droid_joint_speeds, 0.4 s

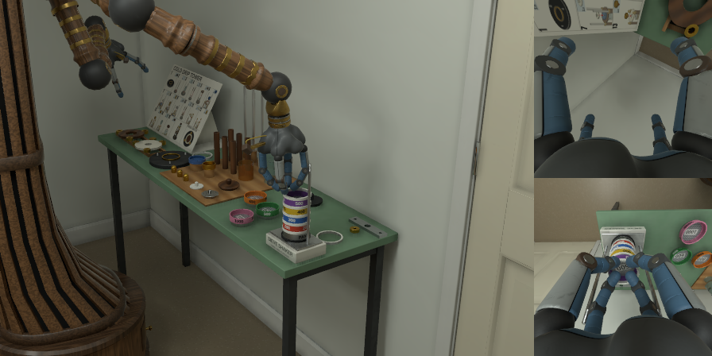R joints 83 84 -121 80 90 -52 -56, 562 -719 210, 12 2 -99, 58 81 9, 22, tips 0 -21 179, 21 0 179, 0 21 179, -20 1 178. L joints -63 31 132 132 -5 -79 -9, 395 581 246, 39 42 -82, -23 -82 -53, 195, tips 0 110 179, 110 0 179, 0 -110 179, -110 0 179. Torso joints 531. Base. Camera -202 -2330 951, 37 85 -37, 92 -40 0

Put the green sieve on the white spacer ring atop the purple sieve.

[-0.17, -0.03, 0.06, -0.17, 0.06, -0.05, -0.01, 0.88, 0.000, 0.000, 0.000, 0.000, 0.000, 0.000, 0.000, 0.000, 0.000, 0.000, 0.000, 0.000, 0.00, 0.00, 0.01, -0.01, 0.01, 0.01, -0.01, 0.00, 0.000, 0.000, 0.000, 0.000, 0.000, 0.000, 0.000, 0.000, 0.000, 0.000, 0.000, 0.000, 0.005, 0.000, 0.000, 0.000]
